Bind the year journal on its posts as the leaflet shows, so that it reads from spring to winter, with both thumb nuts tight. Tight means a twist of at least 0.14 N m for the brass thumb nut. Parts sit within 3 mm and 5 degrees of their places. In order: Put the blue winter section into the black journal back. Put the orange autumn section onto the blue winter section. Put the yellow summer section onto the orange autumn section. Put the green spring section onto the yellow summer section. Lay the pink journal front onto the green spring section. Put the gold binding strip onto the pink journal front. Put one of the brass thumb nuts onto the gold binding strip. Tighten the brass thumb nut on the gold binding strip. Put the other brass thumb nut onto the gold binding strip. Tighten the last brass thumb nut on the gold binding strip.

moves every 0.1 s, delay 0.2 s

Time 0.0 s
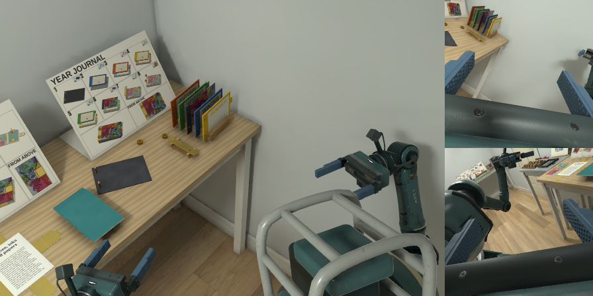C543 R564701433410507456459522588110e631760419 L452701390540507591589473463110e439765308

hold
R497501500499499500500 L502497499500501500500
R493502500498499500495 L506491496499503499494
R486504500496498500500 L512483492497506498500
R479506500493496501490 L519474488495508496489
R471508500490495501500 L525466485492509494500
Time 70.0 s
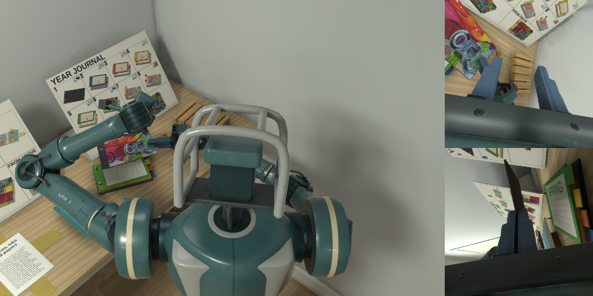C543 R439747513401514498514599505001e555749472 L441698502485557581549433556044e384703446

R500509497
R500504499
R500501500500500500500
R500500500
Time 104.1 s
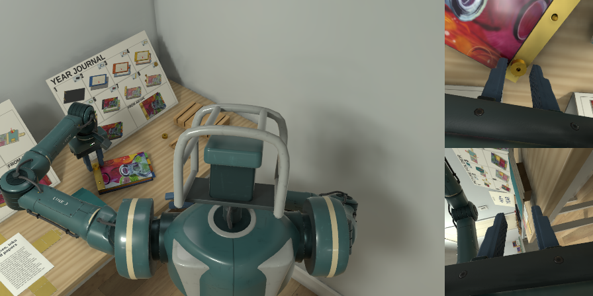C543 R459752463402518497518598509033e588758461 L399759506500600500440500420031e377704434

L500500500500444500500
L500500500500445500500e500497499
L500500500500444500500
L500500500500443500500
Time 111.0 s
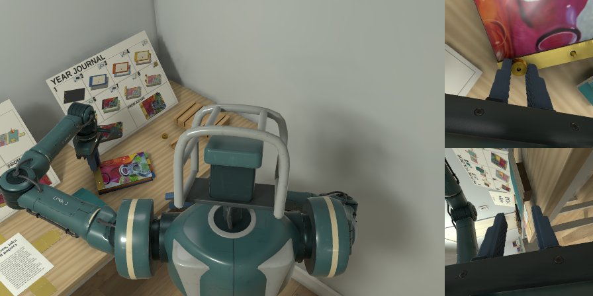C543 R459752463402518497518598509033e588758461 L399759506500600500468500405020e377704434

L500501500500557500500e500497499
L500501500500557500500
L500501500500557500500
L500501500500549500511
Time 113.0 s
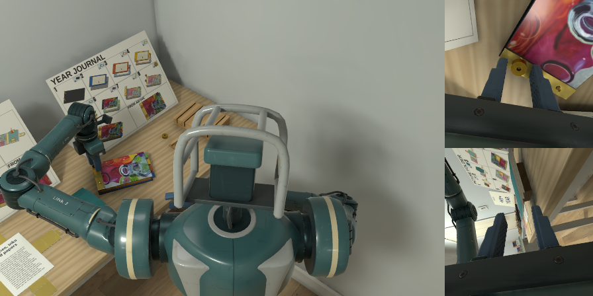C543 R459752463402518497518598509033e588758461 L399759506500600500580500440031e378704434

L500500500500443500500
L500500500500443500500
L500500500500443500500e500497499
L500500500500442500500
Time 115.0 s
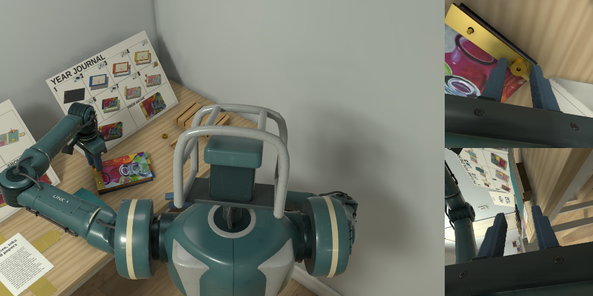C543 R459752463402518497518598509033e588758461 L399759506500600500422500563031e378702434

hold
hold
hold
hold
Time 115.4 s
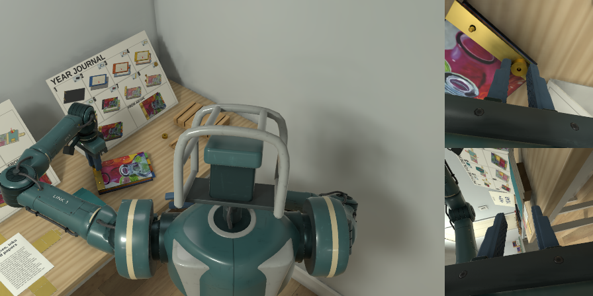C543 R459752463402518497518598509033e588758461 L399759506500600500422500563020e378702434

hold
L500500500500523500500
L500501500500546500500
L500501500500556500500
L500501500500557500500
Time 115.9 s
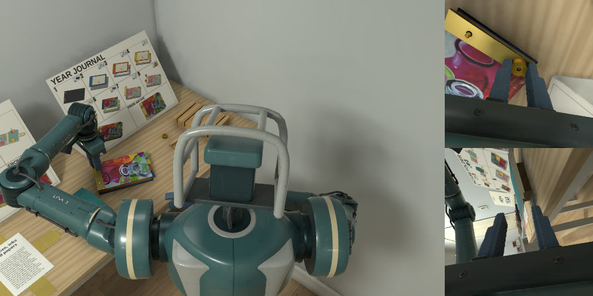C543 R459752463402518497518598509033e588758461 L399759506500600500446500584020e378702434

L500501500500557500500
L500501500500557500500e500498499
L500501500500557500500
L500501500500555501500
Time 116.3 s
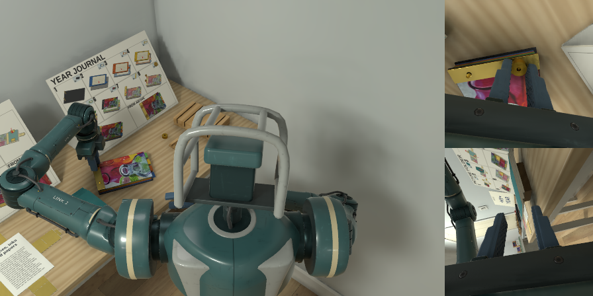C543 R459752463402518497518598509033e588758461 L399759506500600500525500597020e378703434

L500501500500542500500
L500501500500528500500
L500501500500521500500
L500501500501519500500
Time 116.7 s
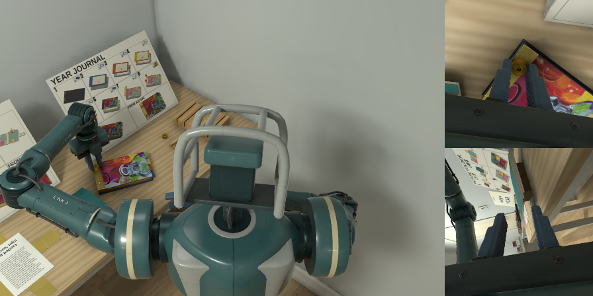C543 R459752463402518497518598509033e588758461 L399759506500600500577500564020e378703434

L500501500500518500500
L500501500500518500500
L500501500500519500500
L500501500500519500500
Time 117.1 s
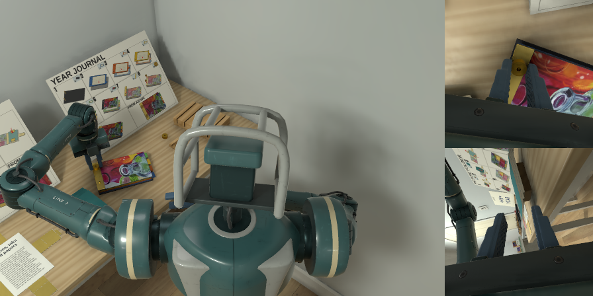C543 R459752463402518497518598509033e588758461 L399759506500600500591500541020e378704434

L500501500500519500500
L500501500500519500500e500497499
L500501500500519500500
L500501500500521500500
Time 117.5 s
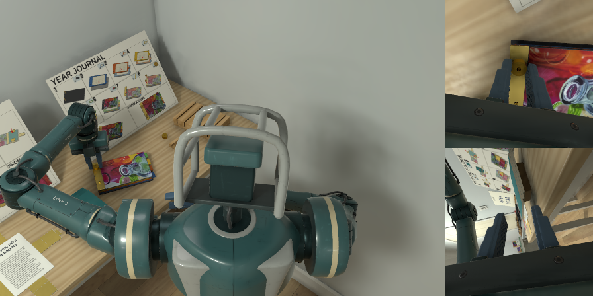C543 R459752463402518497518598509033e588758461 L399759506500600500599500514020e377703434

L500501500500534500500
L500501500500548500500
L500501500500555500500
L500501500500554500500
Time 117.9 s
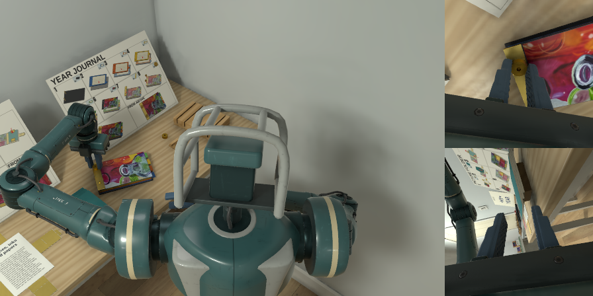C543 R459752463402518497518598509033e588758461 L399759506500600500594500466020e377704434

L500501500500542500500e500499500
L500501500500527500500
L500501500500520500500
L500501500500519500500
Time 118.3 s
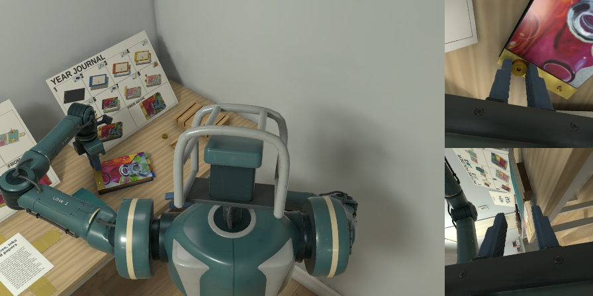C543 R459752463402518497518598509033e588758461 L399759506500600500558500418020e377704434

L500501500500519500500
L500501500500522500500
L500501500500534500500
L500501500500548500500
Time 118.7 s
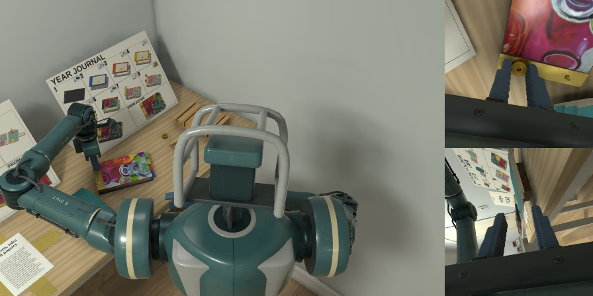C543 R459752463402518497518598509033e588758461 L399759506500600500532500405020e377704434

L500501500500555500500e500499499
L500501500500557500500
L500501500500557500500
L500501500500557500500
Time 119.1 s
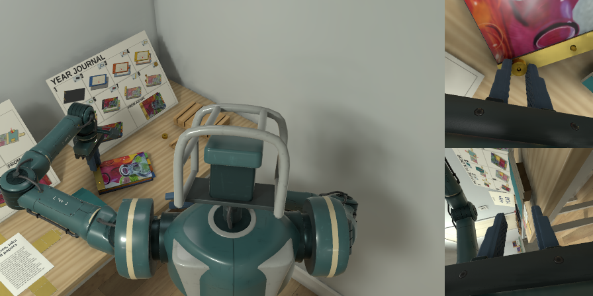C543 R459752463402518497518598509033e588758461 L399759506500600500459500409020e378704434

L500501500501557500500e500498500
L500501500501557500500
L500501500500557500500
L500501500500550500511
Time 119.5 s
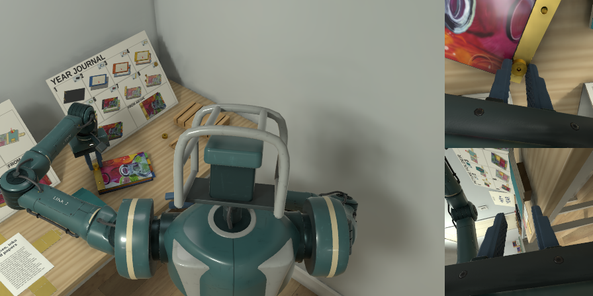C543 R459752463402518497518598509033e588758461 L399759506500600500405500468020e377704434

L500500500500511500500
L500499500500470500500
L500499500500448500500
L500500500500442500500e500497499
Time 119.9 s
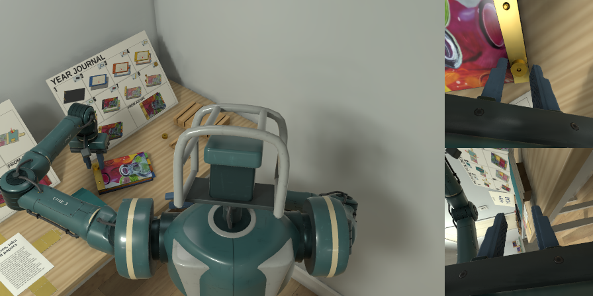C543 R459752463402518497518598509033e588758461 L399759506500600500401500488031e377705434

L500500500500443500500
L500499501500443500500
L500500500500442500500
L500500500500442500500
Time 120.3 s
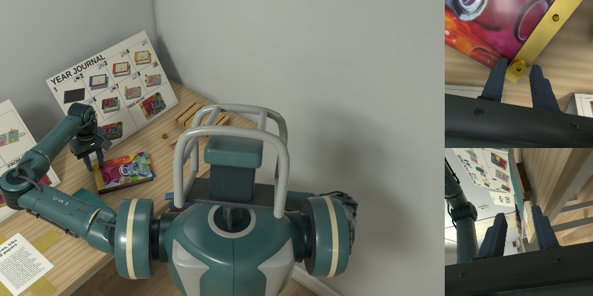C543 R459752463402518497518598509033e588758461 L399759506500600500442500419031e377704434

L500500500500444500500e500497499
L500500500500444500500
L500500500500443499500
L500500500500443499500
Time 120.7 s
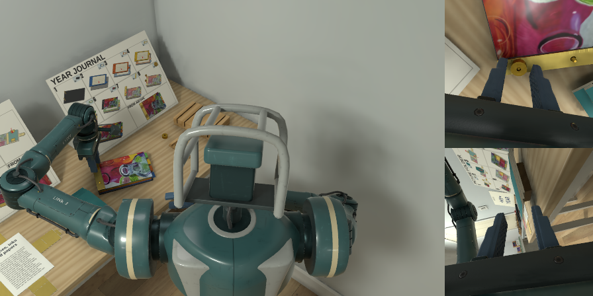C543 R459752463402518497518598509033e588758461 L399759506500600500521500402031e378704434

L500500500500442500500
L500500500500443500500e500497499
L500500500500443500500
L500499500500443500500
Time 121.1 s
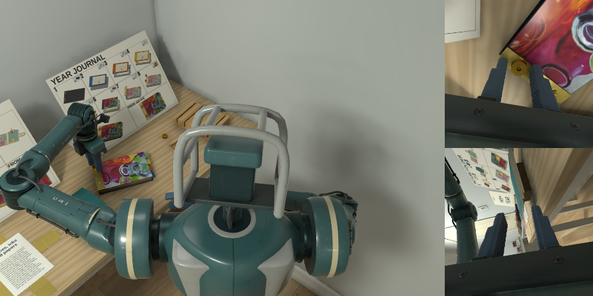C543 R459752463402518497518598509033e588758461 L399759506500600500586500449031e377704434

L500500500500443500500
L500501500500443500500
L500501500500443500500e501497502
L500500500500445500500
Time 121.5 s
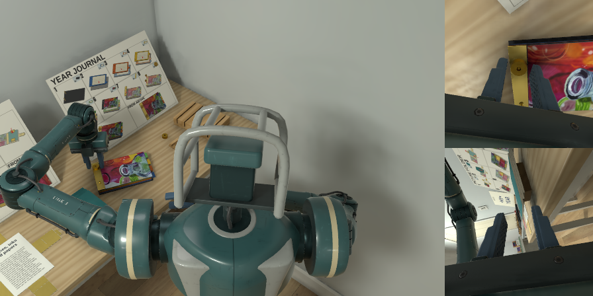C543 R459752463402518497518598509033e588758461 L399759506500600501596500529031e377704433

L500499500500458500500
L499500500500472500500
L499500500500479500500
L500500500500481500500
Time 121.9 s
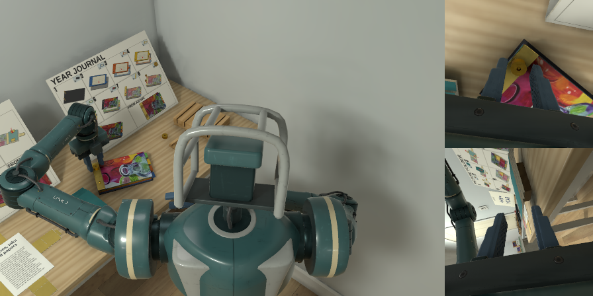C543 R459752463402518497518598509033e588758461 L398759506500600501558500581031e377703434

L500500500500481500500
L500500500500482500500
L500500500500482500500
L500500500500482500500
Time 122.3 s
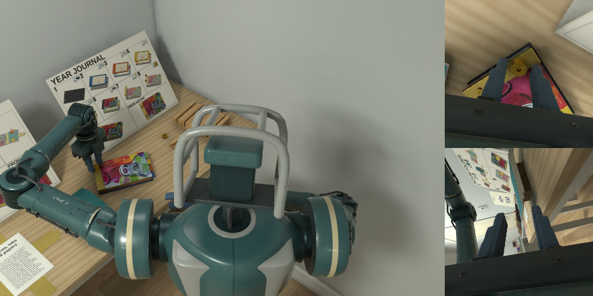C543 R459752463402518497518598509033e588758461 L398759506500600501537500593031e377703433

L500500500500481500500
L500500500500481500500
L501500500500481499500
L501500500500479499500e501496502
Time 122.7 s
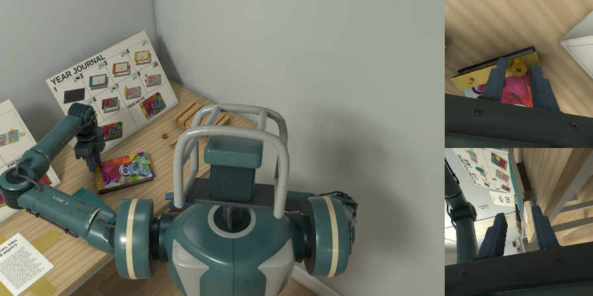C543 R459752463402518497518598509033e588758461 L398759506499600501510500599031e377703434

L500500500499466500500
L500500500500452500500
L500500500500444500500
L499500500500447500500
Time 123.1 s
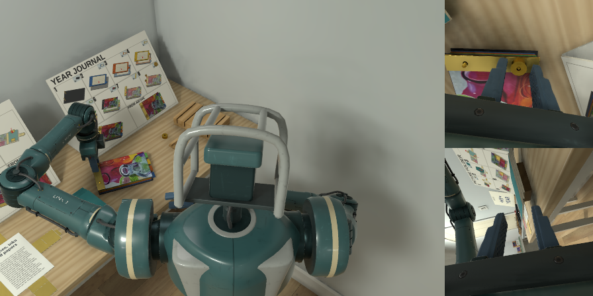C543 R459752463402518497518598509033e588758461 L399759506500600500463500593031e378702434

L500500500500466500500
L500500500500487500500
hold
L500500500500500500469
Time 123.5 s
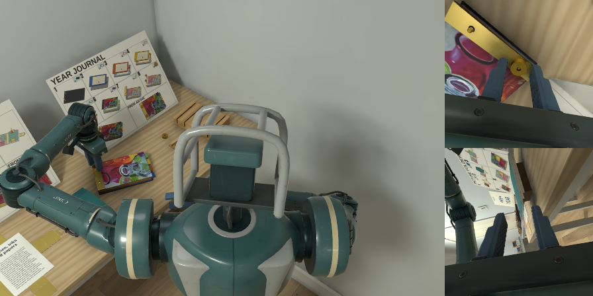C543 R459752463402518497518598509033e588758461 L399759506500600500422500563031e378703434

hold
hold
hold
hold
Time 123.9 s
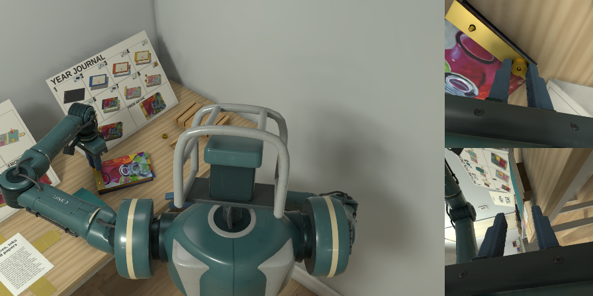C543 R459752463402518497518598509033e588758461 L399759506500600500422500563020e378703434

hold
L500501500500511500500
L500503500500530500500
L500505500500543500500
L500506500500549500500
L500506500500548500500
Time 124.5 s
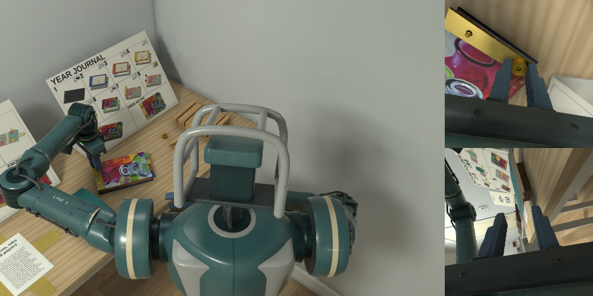C543 R459752462402518497518598509033e588758461 L399759506500600500442500581020e378703434

L499506500500537500500
L499506500500525500500
L500501501500496500500
hold
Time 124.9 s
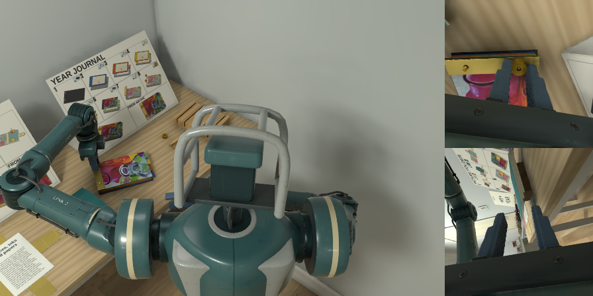C543 R459752462402518497518598509033e588758461 L399759506500600501498499600020e377704434

hold
L500501500
hold
L500501500500503500500
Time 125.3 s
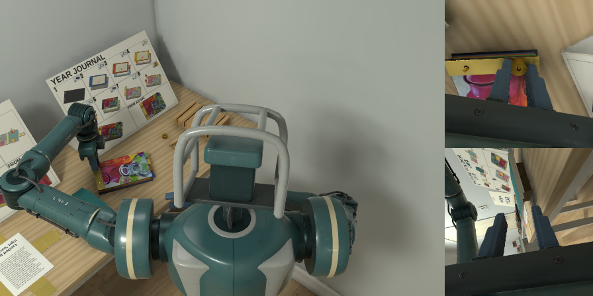C543 R459752463402518497518598509033e588758461 L399759506500600500490500600020e377704434

L500503500500519500500
L500504500500537500500
L500505500500547500500
L500506500500548500500
L500506500500548500500
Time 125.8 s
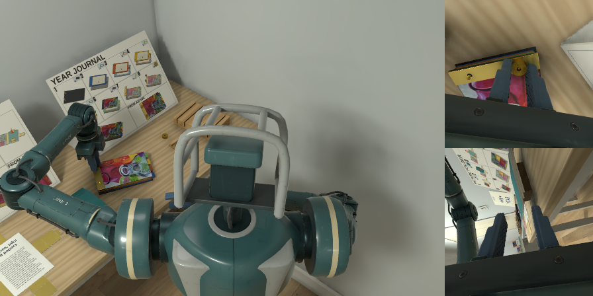C543 R459752462402518497518598509033e588758461 L399759506500600500525500597019e377705434

L500506500500549500500
L500507500500550500500
L500507500500546500500
L500506500499530500500
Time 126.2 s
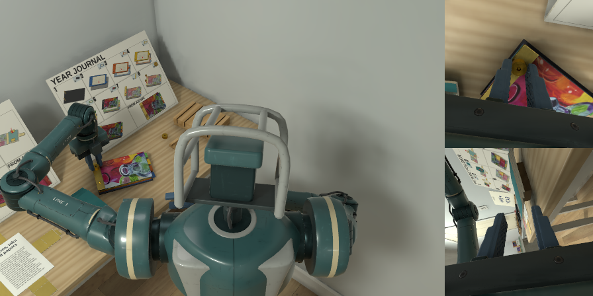C543 R459752462402518497518598509033e588758461 L399759506500600501581500559019e377706434

L500506500
hold
L500506500500501499500
hold
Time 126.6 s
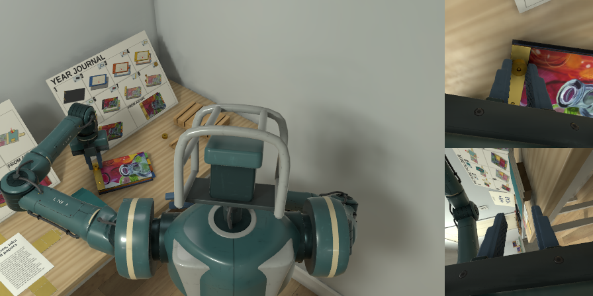C543 R459752462402518497518598509033e588758461 L399759506500600500596500528019e377706434

hold
L500506500499502500500
L500506500499509500500
L500506500500516500500
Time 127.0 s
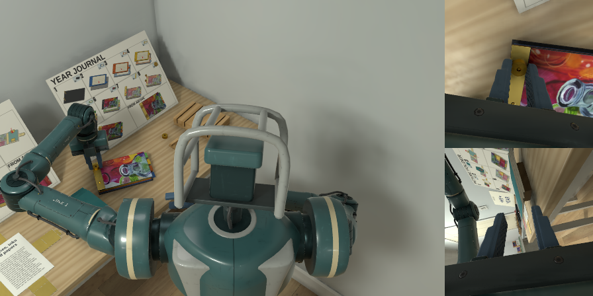C543 R459752462402518497518598509033e588758461 L399759506501600500596499527020e377706434

L500506500500520500500
L500506500500520500500
L500506500499514500500
hold
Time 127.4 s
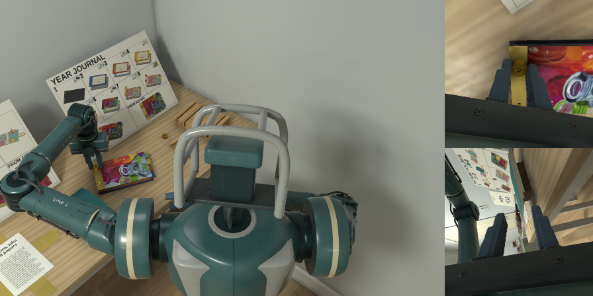C543 R459752462402518497518598509033e588758461 L399760506500600500600500506020e377706434

hold
L500503499500500500500
L500502499500500500510
L500502499500500500508
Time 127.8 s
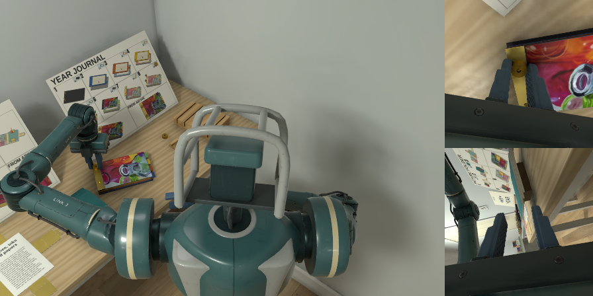C543 R459752462402518497518598509033e588758461 L399760506500600500600500497020e377707434

hold
L500500500
hold
L500498500
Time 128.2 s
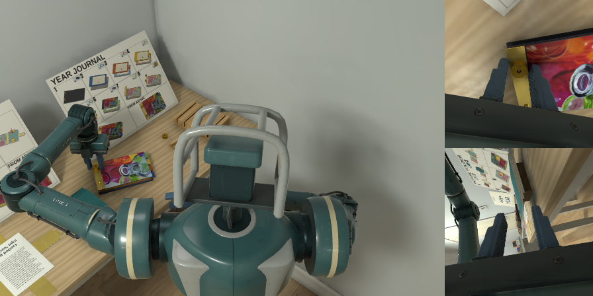C543 R459752463402518497518598509033e588758461 L399761506500600500600500497028e377707434

L500497500
hold
hold
hold
L500500501500500500472
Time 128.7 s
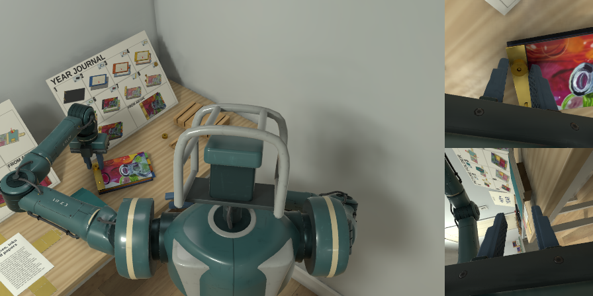C543 R459752463402518497518598509033e588758461 L399760506500600500600500497028e377706434

hold
L500499500
hold
hold
hold
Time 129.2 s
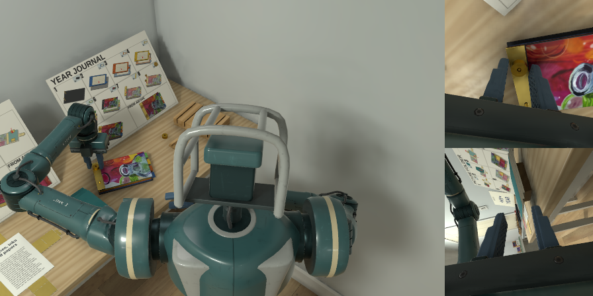C543 R459752463402518497518598509033e588758461 L399759506500600500600500497028e377706434

hold
hold
L500501500500502500500
L500502500500506500500
